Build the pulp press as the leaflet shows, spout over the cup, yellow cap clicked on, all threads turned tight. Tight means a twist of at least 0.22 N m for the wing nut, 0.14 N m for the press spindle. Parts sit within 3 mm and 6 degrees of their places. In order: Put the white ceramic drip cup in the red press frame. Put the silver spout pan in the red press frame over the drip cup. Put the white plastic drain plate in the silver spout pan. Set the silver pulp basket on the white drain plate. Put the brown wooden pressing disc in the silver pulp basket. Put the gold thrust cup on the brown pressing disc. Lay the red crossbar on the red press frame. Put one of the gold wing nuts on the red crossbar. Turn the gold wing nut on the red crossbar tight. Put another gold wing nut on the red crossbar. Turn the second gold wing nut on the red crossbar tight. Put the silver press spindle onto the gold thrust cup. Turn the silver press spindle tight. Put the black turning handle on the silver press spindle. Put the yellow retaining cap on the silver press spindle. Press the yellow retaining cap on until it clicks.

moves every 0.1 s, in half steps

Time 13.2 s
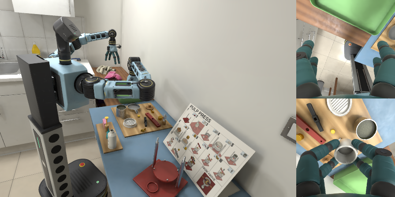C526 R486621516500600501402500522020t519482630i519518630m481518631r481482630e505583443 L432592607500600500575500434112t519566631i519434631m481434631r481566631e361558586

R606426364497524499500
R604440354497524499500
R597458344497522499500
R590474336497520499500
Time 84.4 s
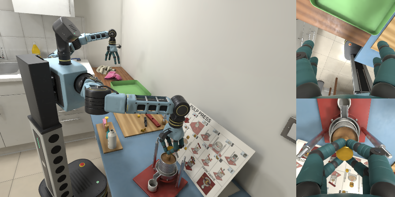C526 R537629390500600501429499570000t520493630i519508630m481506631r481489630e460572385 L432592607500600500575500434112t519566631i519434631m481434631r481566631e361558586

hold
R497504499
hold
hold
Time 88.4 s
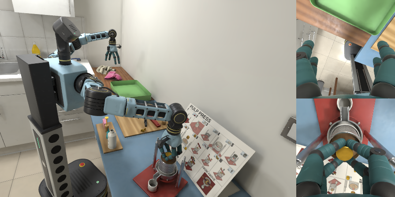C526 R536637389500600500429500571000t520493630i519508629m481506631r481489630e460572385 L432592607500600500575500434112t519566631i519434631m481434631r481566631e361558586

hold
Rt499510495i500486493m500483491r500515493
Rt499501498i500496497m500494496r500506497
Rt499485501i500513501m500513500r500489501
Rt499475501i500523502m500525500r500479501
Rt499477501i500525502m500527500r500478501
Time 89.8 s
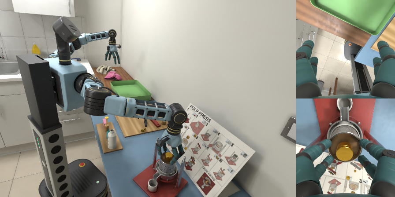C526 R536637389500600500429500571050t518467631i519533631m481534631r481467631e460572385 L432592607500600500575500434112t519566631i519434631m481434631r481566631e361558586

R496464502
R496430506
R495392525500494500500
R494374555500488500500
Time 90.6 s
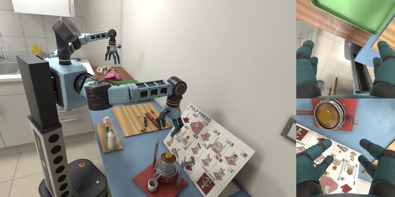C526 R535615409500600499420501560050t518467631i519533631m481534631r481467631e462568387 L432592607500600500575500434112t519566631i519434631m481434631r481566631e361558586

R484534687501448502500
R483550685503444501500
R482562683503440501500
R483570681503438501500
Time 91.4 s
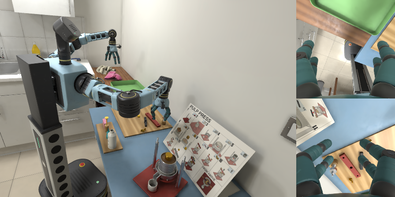C526 R530635467499600499400499499049t518467631i519533631m481534631r481467631e487582402 L432592607500600500575500434112t519566631i519434631m481434631r481566631e361558586

R481582677504436498500
R483580676504436498500
R483582672502438499500e555592638
R484584656502444499500
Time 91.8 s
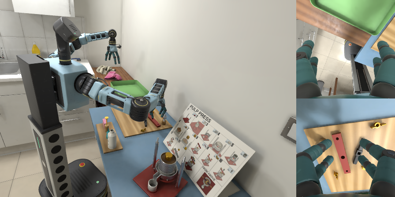C526 R528648493499600499406499466049t518467631i519533631m481534631r481467631e499598420 L432592607500600500575500434112t519566631i519434631m481434631r481566631e361558586

R486582619501458497500
R488576580503472496500
R492552542
R494530519
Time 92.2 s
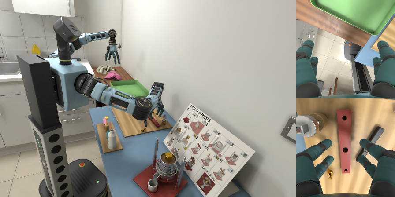C526 R527659506500600499412499452049t518467631i519533631m481534631r481467631e501605434 L432592607500600500575500434112t519566631i519434631m481434631r481566631e361558586

R496512506502496499500
hold
hold
hold
R497516499t500505500i500495500m500495500r500505500
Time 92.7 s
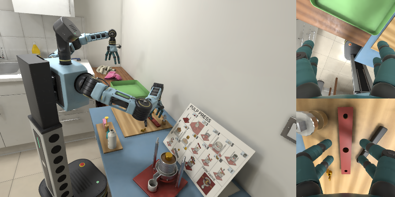C526 R527660507500600500413500451049t518467631i519533631m481534631r481467631e501606434 L432592607500600500575500434112t519566631i519434631m481434631r481566631e361558586

R497532499
R497548499t500505500i500495500m500495500r500505500
R497550499t500506500i500495500m500495500r500505500
R497538499t500506500i500495500m500495500r500505500
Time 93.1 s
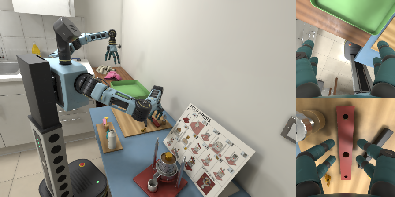C526 R527666507500600500413500451038t518474631i519528631m481528631r481472631e501608435 L432592607500600500575500434112t519566631i519434631m481434631r481566631e361558586

R497520499t500506500i500494500m500495500r500505500
Rt500506500i500494500m500495500r500505500
Rt500506500i500494500m500495500r500505500
Rt500501500i500494500m500495500r500505500
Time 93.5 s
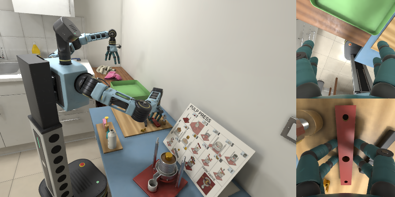C526 R527669507500600500413500451025t518480632i519522631m481522631r481478631e501609435 L432592607500600500575500434112t519566631i519434631m481434631r481566631e361558586

Ri500499500m500495500r500505500
Rt500503499i500498499m500499500r500501500
Rt500510497i500489496m500491497r500509497
Rt500515494i500480492m500482493r500519492
Rt500519492i500474489m500476489r500525489
Rt500518493r500523490
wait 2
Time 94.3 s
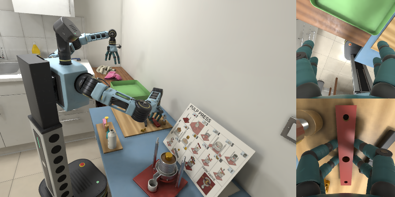C526 R527669507500600500413500451021t518482631i519520631m481520631r481481631e500609435 L432592607500600500575500434112t519566631i519434631m481434631r481566631e361558586

R496472488
R496446473
R495418436500496500500
R493400396500492500500
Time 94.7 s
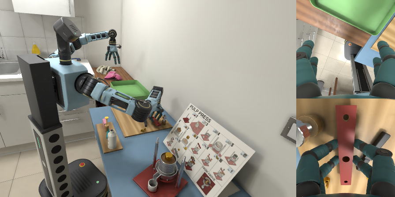C526 R527663503500600500413500451022t518482631i519520631m481520631r481481631e500606431 L432592607500600500575500434112t519566631i519434631m481434631r481566631e361558586

R492396363500490500500
R490398346500488500500
R489402340500488500500
R488404338498486501500
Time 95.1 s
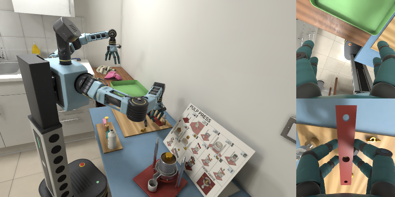C526 R526649482501600500416501446021t518482631i519520631m481520631r481481631e494592411 L432592607500600500575500434112t519566631i519434631m481434631r481566631e361558586

R488402338498486501500
R488402338499486503500
R488402338501488502500e386414420
R487404336501488502500e386434434
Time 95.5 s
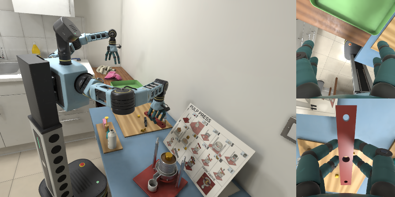C526 R525636460501600500420500441021t518482631i519520631m481520631r481481631e479575395 L432592607500600500575500434112t519566631i519434631m481434631r481566631e361558586

R491408335500488500500
R496412332498488501500
R504418330498488501500
R513426328498488501500
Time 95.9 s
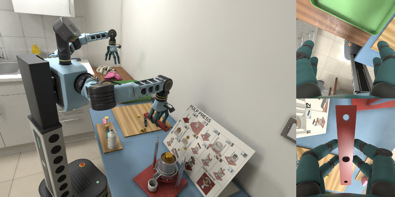C526 R525622432501600500424500435021t518482631i519520631m481520631r481481631e462568387 L432592607500600500575500434112t519566631i519434631m481434631r481566631e361558586

R527440326500490500500
R540454326500490500500
R554472330500492500500
R559488341498492501500e533514508
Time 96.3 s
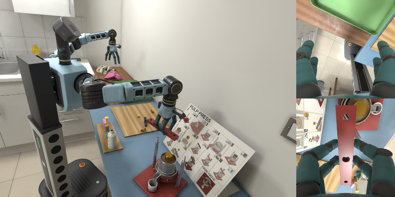C526 R531614405500600501428501431021t518482631i519520631m481520631r481481631e457567386 L432592607500600500575500434112t519566631i519434631m481434631r481566631e361558586

R552506371
R538520405497496499500
R519520444
R506512472
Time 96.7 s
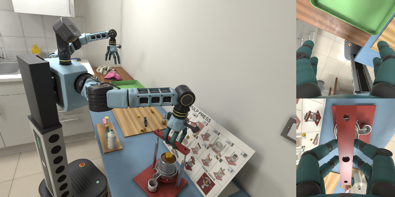C526 R539617388499600501430500429021t518482631i519520631m481520631r481481631e462569387 L432592607500600500575500434112t519566631i519434631m481434631r481566631e361558586

R499502489
R498498496
hold
hold
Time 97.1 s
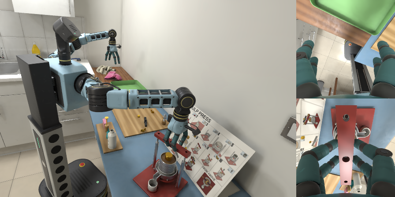C526 R539618387500600500430500429021t518482631i519520631m481520631r481481631e463569387 L432592607500600500575500434112t519566631i519434631m481434631r481566631e361558586

hold
hold
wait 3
R496498500
R496502500500498500500t500516494m500476490
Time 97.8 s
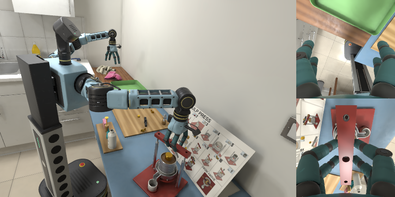C526 R540618387500600500430500429021t518482631i519520631m481520631r481481631e463569387 L432592607500600500575500434112t519566631i519434631m481434631r481566631e361558586

R496506500
R496508500
R496508500
R496508500
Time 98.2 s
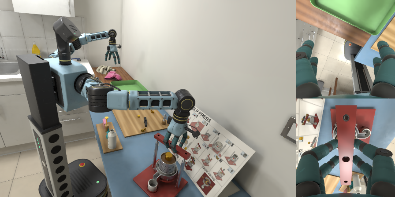C526 R539620387500600500430500428022t519482631i519520631m481520631r481481631e462570387 L432592607500600500575500434112t519566631i519434631m481434631r481566631e361558586

R496510500
R496510502
R496510502
R496510502
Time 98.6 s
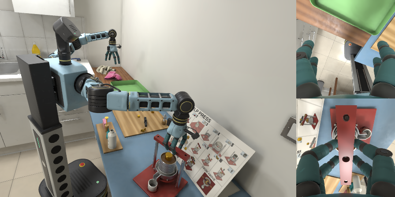C526 R539623387500600500430500428022t519482631i519520631m481520631r481481631e462570387 L432592607500600500575500434112t519566631i519434631m481434631r481566631e361558586

R496510500
R496510500
R496510500
R496510500
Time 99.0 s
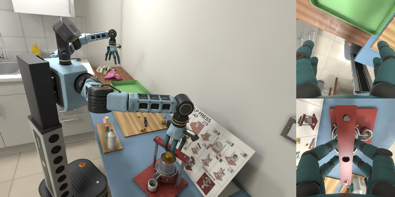C526 R539625387500600500430500428022t519482631i519520631m481520631r481481631e462570386 L432592607500600500575500434112t519566631i519434631m481434631r481566631e361558586

R496510500
R496508502
R496504502
hold
R496494500
